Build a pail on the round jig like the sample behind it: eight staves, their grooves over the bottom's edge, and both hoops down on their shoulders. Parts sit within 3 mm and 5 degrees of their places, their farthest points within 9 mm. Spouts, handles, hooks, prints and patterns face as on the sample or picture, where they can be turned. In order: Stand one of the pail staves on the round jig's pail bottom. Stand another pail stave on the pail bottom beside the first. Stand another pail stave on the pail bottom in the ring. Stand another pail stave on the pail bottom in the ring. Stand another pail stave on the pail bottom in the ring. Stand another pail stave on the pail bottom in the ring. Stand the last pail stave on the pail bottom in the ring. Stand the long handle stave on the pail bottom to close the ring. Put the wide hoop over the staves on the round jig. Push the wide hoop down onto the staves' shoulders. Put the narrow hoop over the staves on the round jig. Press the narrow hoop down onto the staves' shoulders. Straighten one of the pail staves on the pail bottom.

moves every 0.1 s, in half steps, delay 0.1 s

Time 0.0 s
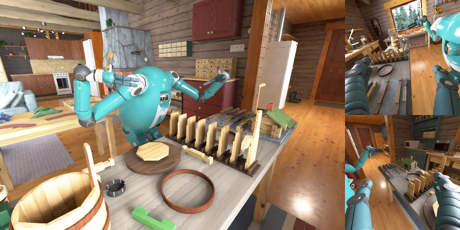C518 R455521440597518515515498401126t500425646i512574647m488574647e377576461 L572532525439516422427528563126t500575645i512426647m488426647e566576602

hold
R498494501e495492506 L500492500
R498480501499500498500e485472513 L498476501499500498500e499474506
R497464502e478454518 L497458502e496454508
R497450502499500498500e477442513 L497446502499500498500e495440506
R497442502499500498500e477436506 L496436501499500498500e495430503
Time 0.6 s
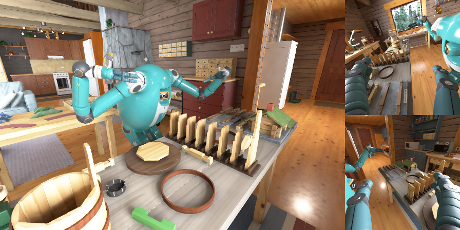C518 R454515440597517514515497401126t500425646i512574647m488574647e375570463 L572525525439516422427529562126t500575645i512426647m488426647e565571603

R497446499e480444502 L497444499e492434506
R497456499e484452501 L500454500e487440506
R498462501e486458500 L500462500500500500500e483442504
R501462502e486458497 L500462500e481440504
R503466498e482458495 L501472497e476442504
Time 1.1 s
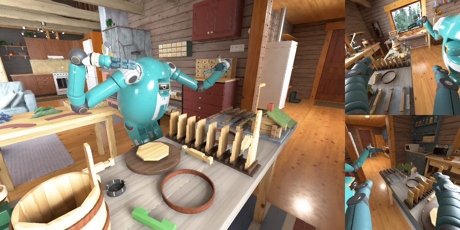C518 R454502441598517515515496401126t500425646i512574647m488574647e370555463 L571511526439515422428530562126t500575645i512426647m488426647e563554604

R507480495502500503500e483466497 L505492497502500503500e473452507
R508498497e489480498 L507510495503500505500e482476505
R506504498 L505512497e494496502
hold
hold
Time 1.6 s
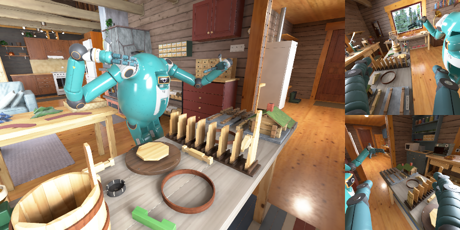C518 R455499440597518515516498401126t500425646i512574647m488574647e366548462 L573511525439515422427527563126t500575645i512426647m488426647e557544605

R497496499500500500500 L498492501
B500500499
B501499494
B504497485
R500500500 L500498500 B507494475
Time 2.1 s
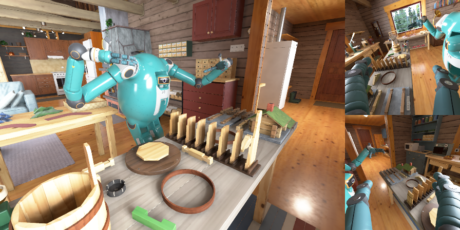C518 R454499440597518514514498401126t500425646i512574647m488574647e366548462 L572510523438515423428528563126t500575645i512426647m488426647e558544605

B509491465
B511489456
B513487447
B515486440
B517484434
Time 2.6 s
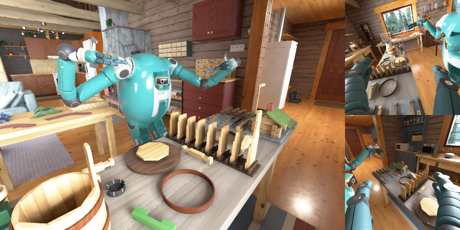C518 R439499433598518498499498400126t500425646i512574647m488574647e357548469 L569510498427515434439528574126t500575645i512426647m488426647e567544583

B518482428
R499500498 B519481423
B519481420
B519480419
B519480419
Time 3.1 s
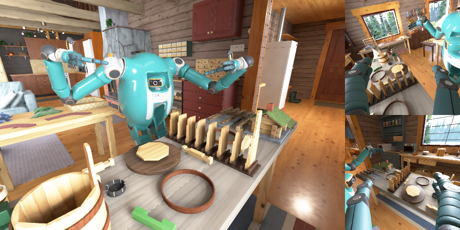C518 R411499429594518471471498404126t500425646i512574647m488574647e342548485 L554510454411515457462528588126t500575645i512426647m488426647e575544538

B520480420
B519481421
B518482425
B517483430
B516484436
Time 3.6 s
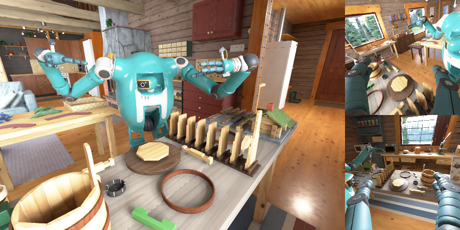C518 R381499432582518445445498417126t500425646i512574647m488574647e331548507 L525510415402515484489528595126t500575645i512426647m488426647e570544489

B514486442
B513488449
B511490458
B508492468
B505495478
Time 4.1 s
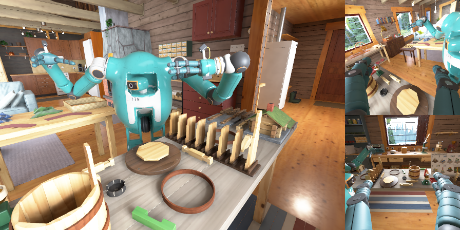C518 R362499439570518430430498429126t500425646i512574647m488574647e328548523 L501510395401515503508528596126t500575645i512426647m488426647e558544456

B503498488
hold
hold
hold
hold
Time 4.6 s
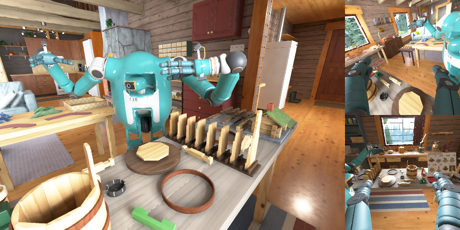C518 R360499441567518428427498431126t500425646i512574647m488574647e328548526 L497510392401515506510528596126t500575645i512426647m488426647e555544450

hold
hold
R512506492499496498500t500503500i500497500m500497500 L503500501500498500500t500497500i500504500m500504500
R522512482499488496500t500512500i500489500m500489500 L507502503502496499500t500488500i500512500m500512500
R539522465499480491500i500488500m500488500 L514504503504494495500t500488500i500512500m500512500
R556532451499472488500t500510499i500489499m500489499 L519504504504492495500t500490500i500511500m500511500
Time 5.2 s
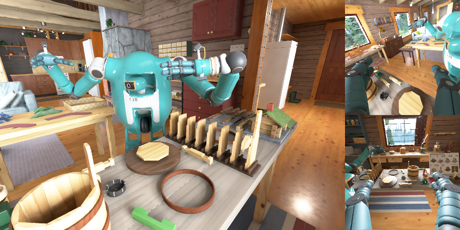C518 R362500439570517431430498428122t500430646i512569647m488569647e327549524 L497510393401516505509527596122t500571646i512431647m488431647e555544451

R573536444499466488500t500507499i500490499m500490499 L526506506505488494500t500493500i500511500m500511500
R583536445499464488500t500506500i500489500m500489500 L533508506509484492500t500494500i500511500m500511500
R592534446499464491500t500506500i500488500m500488500 L537508508509482489500t500494500i500511500m500511500
R595530451499466496500t500506500i500487500m500487500 L541508510509480489500t500494500i500511500m500511500
R600526458499466498500t500508500i500488500m500488500 L543508509510480490500t500493500i500511500m500511500
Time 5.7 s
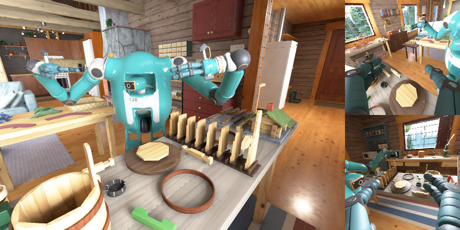C518 R383509426589508456456504410091t500443646i512551647m488551647e326555505 L505512394403523494499521598091t500557646i512449647m488449647e562544457

R602524461500468500500t500508500i500488500m500488500 L543510509510480490500t500492500i500511500m500511500
R604522467501468502500t500509500i500488500m500488500 L541510510509480489500t500491500i500512500m500512500
R608520474499468503500t500509500i500488500m500488500 L541510510511480488500t500491500i500512500m500512500
R607518479499470506500t500509500i500488500m500488500 L542510508511480488500t500491500i500512500m500512500
R609518485497470507500t500510500i500488500m500488500 L542510508509480489500t500491500i500513500m500513500
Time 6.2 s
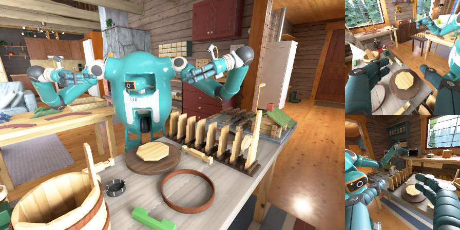C518 R411515417599508486486503401061t500455646i512533647m488533647e326555479 L516515397408534479482512598062t500545646i512466647m488466647e571543467

R610518490497470509500t500512500i500494500m500494500 L541510510510480490500t500489500i500511500m500511500
R611518496498470511500t500512500i500495500m500495500 L541510510510480490500t500488500i500506500m500506500
R610520501496470512500t500512500i500496500m500496500 L543508509509480489500t500487499i500504499m500504499
R609524507495470513500t500506500i500499500m500499500 L542510508509480489500t500493499
R607526511494470516500t500508498i500492498m500492498 L540510509509478489500t500492498i500508498m500508498
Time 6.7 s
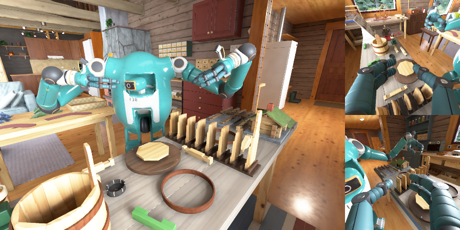C518 R441520416598516515515501401033t500472646i512522647m488522647e337552449 L527517399418545466465506593033t500529646i512479647m488479647e578539476

R608530515493470517500t500503500i500499500m500499500 L540508509509478489500t500497500i500501500m500501500
R606534519491470518500t500506498i500496499m500496499 L540508509511480488500t500496501
R602538521489472520500t500515495i500489497m500489497 L540510509512480489500t500493498i500504499m500504499
R595542522488472521500t500502500i500499500m500499500 L539510507510482490500t500483494i500512496m500512496
R589548523487472524500t500497502i500504501m500504501 L535508508508484490500t500500501i500498501m500498501
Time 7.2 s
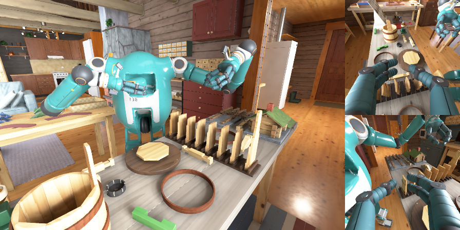C518 R470529422586533539542498409016t500482643i512515645m488515645e360547427 L539520401431557456448502585021t500521645i512483646m488483646e584534485

R581552522485474525500 L529506507506486491500i500494502m500494502
R574556519484476523500 L522504504505488494500t500508503
R567556516484476523500 L514504503503492498500
R559552515484478523500 L508502502502496499500
R542536512489486515500
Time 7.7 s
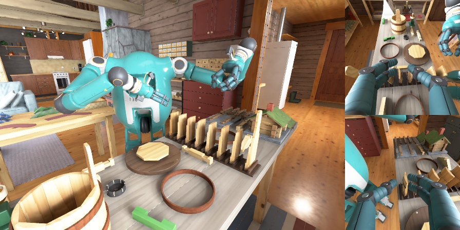C518 R491544428565556552564499423022t500480645i512519646m488519646e386541416 L546522402440564452438501578022t500520646i512481647m488481647e586531490

R525520507493492507500
R509510503496496505500
R506506501
hold
R503500501
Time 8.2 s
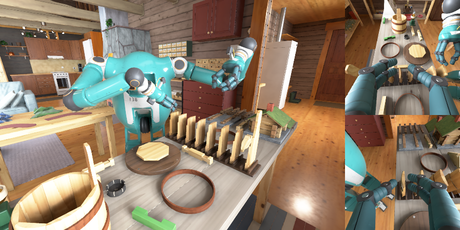C518 R497550430555564554570500429022t500480645i512519646m488519646e396537414 L546522403440564452438501578022t500520645i512481647m488481647e586530490

hold
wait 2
R502506503500498500500
R507512507498498501500
R511524512
R515532514
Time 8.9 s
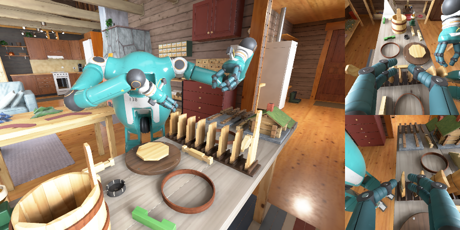C518 R498552431554565554570500429022t500480645i512519646m488519646e397538414 L546522403440564452438501578022t500520645i512481647m488481647e586530490

R515538514
R514536513t500504500i500497500m500497500
R508526509i500496500m500496500
R505516507t500504500
R502508503t500504500i500496500m500496500
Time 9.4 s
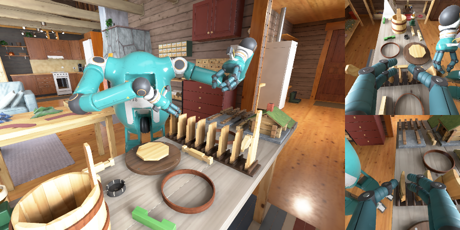C518 R501560434554565553570500429017t500482645i512517646m488517646e398542416 L546522403440564452438501578022t500520645i512481647m488481647e586530490

Rt500504500i500496500m500496500
Rt500504500i500496500m500496500
Rt500504500i500496500m500496500
Rt500499500i500499500m500501500
Rt500511495i500493497m500492497
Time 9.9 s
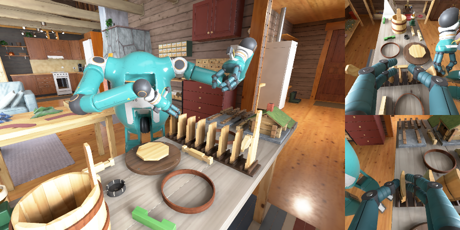C518 R502561435554565553570500429008t500487646i512512647m488512647e399543417 L546522403440564452438501578022t500520645i512481647m488481647e586530490

Rt500522488i500484492m500484492
Rt500529482i500478488m500477488
R500496500t500527483i500478489
R500486500t500527484
R499472498500502500500m500477489
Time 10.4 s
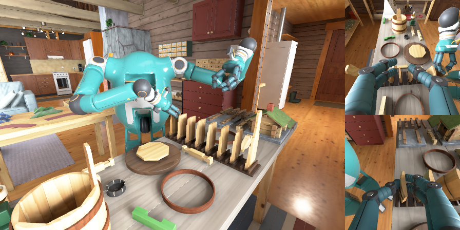C518 R502561435554565553570500429004t500490644i512511645m488511646e399543417 L546522403440564452438501578022t500520645i512481647m488481647e586530490

R494460495500512500500
R485454489500522500500
R479464483500530500500
R475480481500536500500
R475490481500538500500
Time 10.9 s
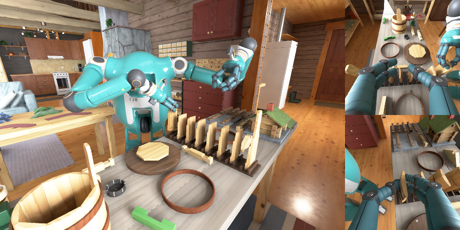C518 R499552432561565545559499420004t500490644i512511645m488511646e393539415 L546522403440564452438501578022t500520645i512481647m488481647e586530490

R476490480502538499500
R478492479502538499500
R481494479500538500500
R484496477500538500500
R488498476500538500500
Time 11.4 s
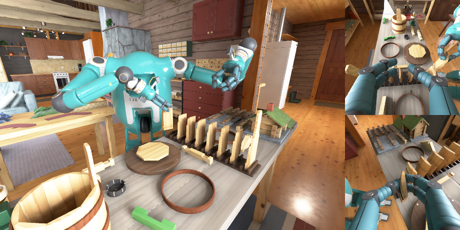C518 R493549426574565520527499404004t500490644i512511645m488511646e381540416 L546522403440564452438501578022t500520645i512481647m488481647e586530490

R493500476500540500500
R496502476500540500500
R497504475500538500500
R500506476500538500500
R505508475500538500500
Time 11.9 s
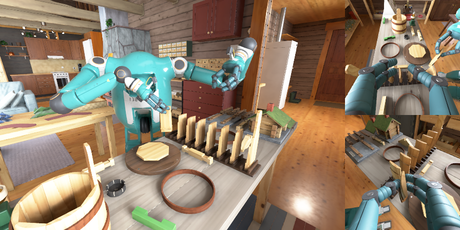C518 R491549418576564493492499400004t500490644i512511645m488511646e378542417 L546522403440564452438501578022t500520645i512481647m488481647e586530490

R506508474500540500500
R508508473500540500500
R508510473500540500500t500526485m500477488
R507510471501538502500
R508510473500538500500
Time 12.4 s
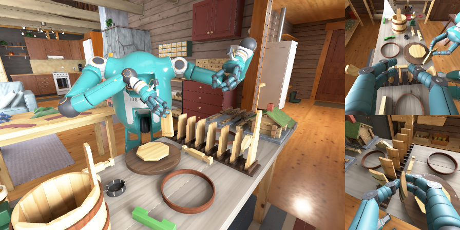C518 R493551411569564467457500410004t500490644i512511645m488511646e386547419 L546522403440564452438501578022t500520645i512481647m488481647e586530490

R509508474498538501500
R507508478498534501500
R506504484500524500500
R503504491500514500500
R501502494
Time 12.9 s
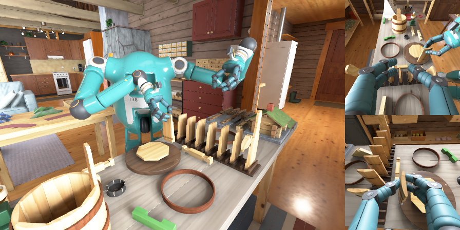C518 R494554404556564447431500427004t500490644i512511645m488511646e396550421 L546522403440564452438501578022t500520645i512481647m488481647e586530490

R501502497500502500500
R501500497500502500500
R500500500e499494496
hold
hold
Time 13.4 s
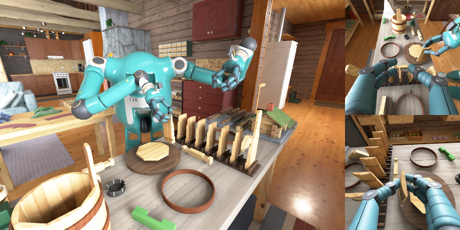C518 R495554403554564445429500430004t500490644i512511645m488511646e397549420 L546522403440564452438501578022t500520645i512481647m488481647e586530490

hold
R498506497500504500500
R494514492499508503500
R492524488499510503500
R493528486499510503500
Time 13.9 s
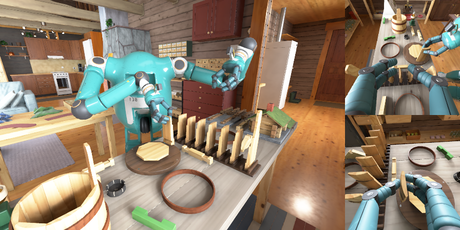C518 R494556402551565443426499433004t500490644i512511645m488511646e397550421 L546522403440564452438501578022t500520645i512481647m488481647e586530490

R493524490499508503500
R497514495
hold
hold
hold
R496502498
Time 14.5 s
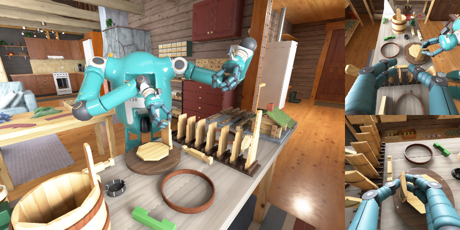C518 R493560400548565441423498436004t500490644i512511645m488511646e397552422 L546522403440564452438501578022t500520645i512481647m488481647e586530490

R494500495
R493500493 L500500500
R493500493499500503500t500525486i500478489m500476488
R494500495498500504500
R495500496496500505500
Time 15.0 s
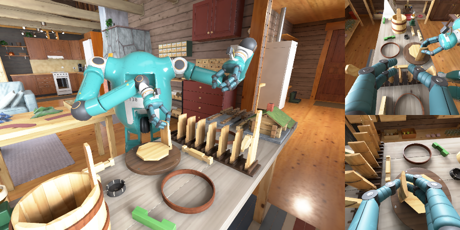C518 R491560399547565441423497436004t500490644i512511646m488511646e396551422 L546522403440564452438501578022t500520645i512481647m488481647e586531490

R498500497
hold
hold
hold
R500500500495502503500
R500500500493502507500
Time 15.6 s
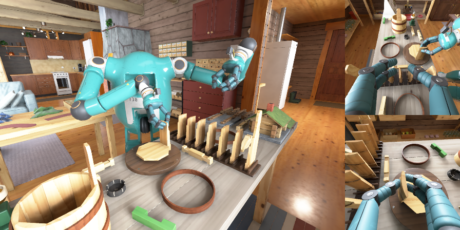C518 R491560398546565440423494436004t500490644i512511646m488511646e396551421 L546522403440564452438501578022t500520645i512481647m488481647e586531490

R502500499495500506500
R502500499497500502500
L500500500
hold
Rt500519490i500482491m500482491
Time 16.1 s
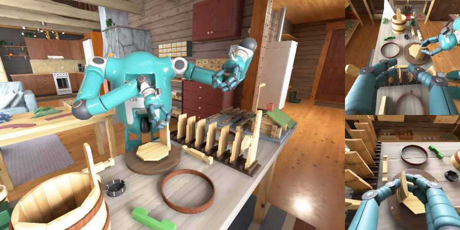C518 R491560398543564437423490437004t500490644i512511646m488511646e398550421 L546522403440564452438501578022t500520645i512481647m488481647e586530490

R499502498t500507498i500494498m500494498
Rt500499500i500501500m500501500
Rt500498500i500502500m500502500
R500504500t500497500i500503500m500503500
Rt500496500i500504500m500504500
Rt500494500i500505500m500505500
Rm500505500
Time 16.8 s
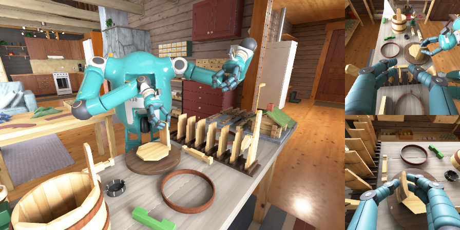C518 R491560398543564437423489437012t500485645i512515646m488514646e397550421 L546522403440564452438501578022t500520645i512481647m488481647e586531490

Rt500496501
R500498500
R498484501502496496500e494488492
R497464502505492494500e488484489
R498446504508484490500e479480488
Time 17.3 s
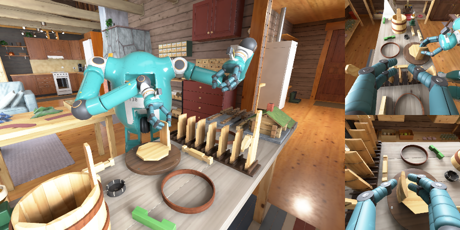C518 R491559398544564437424490436022t500480645i512519646m488519646e397549420 L546522403440564452438501578022t500520645i512481647m488481647e586531490

R501438509509474489500
R505452514507466493500
R509472513502462496500
R513488515501460497500
R513496515502462499500
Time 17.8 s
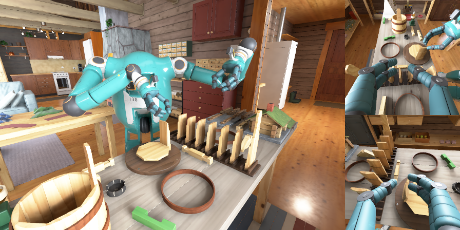C518 R492546401562564455442499419022t500480645i512519646m488519646e390545417 L546522403440564452438501578022t500520645i512481647m488481647e586531490

R513498515500462500500
R514496517500462500500e483482493
R514498517500462500500
R514500517500460500500
R514500517500460500500
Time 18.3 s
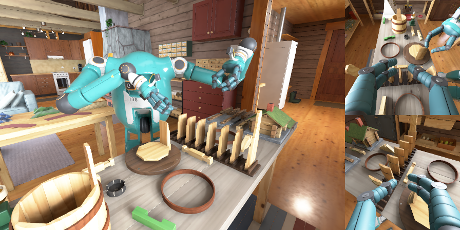C518 R496546406574564479474499404022t500480645i512519646m488519646e385541416 L546522403440564452438501578022t500520645i512481647m488481647e586530490

R516500516500460500500
R516500516500462500500
R515500519500462500500
R515502519500460500500
R517504517500460500500
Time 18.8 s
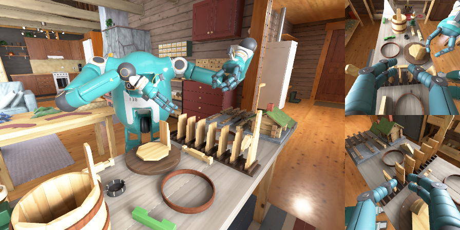C518 R500546412576564507510499400022t500480645i512519646m488519646e387538414 L546522403440564452438501578022t500520645i512481647m488481647e586530490

R516504516500462500500
R516504516500462500500
R516508516500460500500
R515510514500460500500
R515514514498462501500
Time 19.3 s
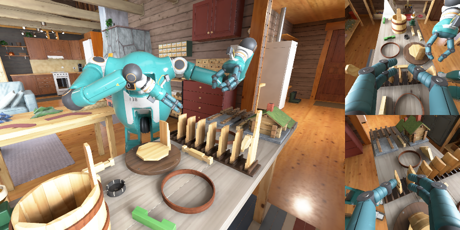C518 R504547417569564534545500411022t500480645i512519646m488519646e396536414 L546522403440564452438501578022t500520645i512481647m488481647e586530490

R514516513498464501500
R510512510500470500500
R507508507500480500500
R505504504500490500500
R501504502500496500500
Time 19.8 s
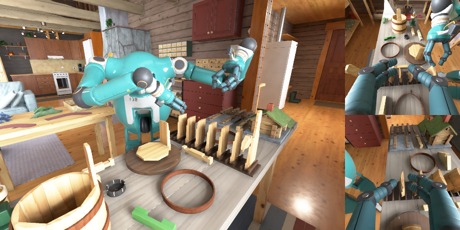C518 R507550420556565552569500427022t500480645i512519646m488519646e407534414 L546522403440564452438501578022t500520645i512481647m488481647e586530490

R500502500500498500500
hold
hold
hold
R502506503
R506514505
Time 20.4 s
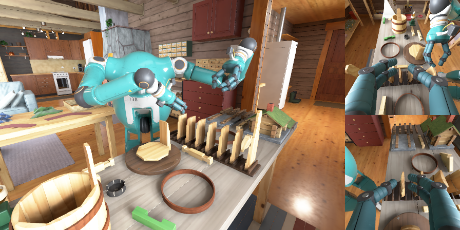C518 R507551421554565554570500429022t500480645i512519646m488519646e408534414 L546522403440564452438501578022t500520645i512481647m488481647e586530490

R510524510
R511532512498500501500
R512538514
R514536513t500504500i500496500m500497500
R511526509t500505500m500496500
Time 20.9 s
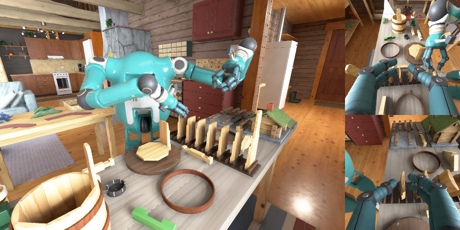C518 R509557423554565553571500429022t500480645i512519646m488519646e409538416 L546522403440564452438501578022t500520645i512481647m488481647e586530490

R506516505t500505500i500496500
Rt500505500i500496500m500496500
Rt500505500i500496500m500496500
Rt500505500i500496500m500496500
Rt500503500i500495500m500496500
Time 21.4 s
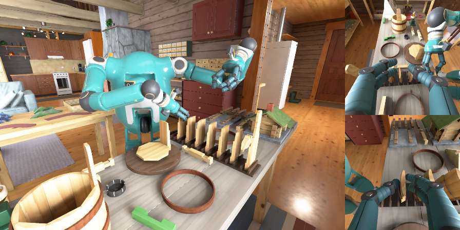C518 R511561425554565553570500429010t500487646i512514646m488514646e410540417 L546522403440564452438501578022t500520645i512481647m488481647e586530490

Rt500502499i500499500m500499500
Rt500513494i500491496m500492496
Rt500524487i500483492m500483492
Rt500530481i500477487m500477488
R500496500t500528482i500477488
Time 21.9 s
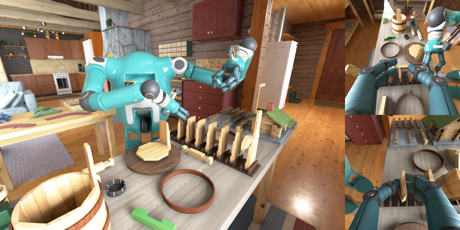C518 R511561425554565553570500429005t500489645i512512646m488512646e410540417 L546522403440564452438501578022t500520645i512481647m488481647e586530490

R500478500t500528483m500477489
R497456499500502500500
R480444492500514500500i500477488
R460446481502528499500
R445462477502536499500
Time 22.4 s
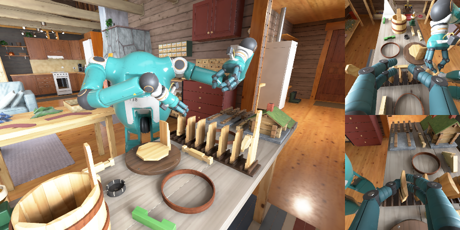C518 R510554424556565551567500426004t500490644i512511646m488512646e408537415 L547522403440564452438501578022t500520645i512481647m488481647e586530490

R442478477500538500500e412504496
R442490477500538500500
R441496475500538500500
R440502473502538499500
R441506475502538499500
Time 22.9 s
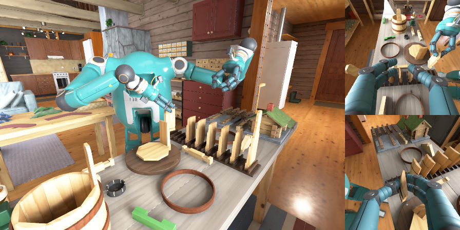C518 R495548417571565528538499407004t500490644i512511646m488512646e385538415 L546522403440564452438501578022t500520645i512481647m488481647e586531490

R445516477500538500500
R452524480500536500500
R464524486500528500500
R477520492500520500500
R488512494500512500500
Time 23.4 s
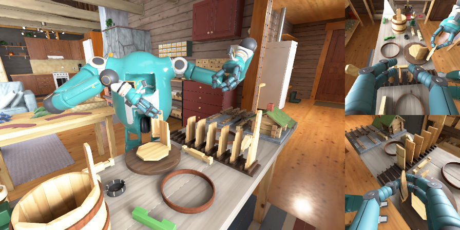C518 R481552410577564504506499400004t500490644i512511646m488512646e368543420 L546522403440564452438501578022t500520645i512481647m488481647e586531490

R494508495
R496504498500502500500
hold
hold
hold
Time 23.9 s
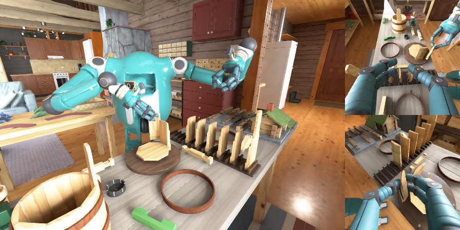C518 R479554409577564499499500400004t500490644i512511646m488512646e366544422 L546522403440564452438501578022t500520645i512481647m488481647e586530490

R501508494498504501500
R500516490497508502500
R501524487497510502500
R500528486497512502500
R499526488
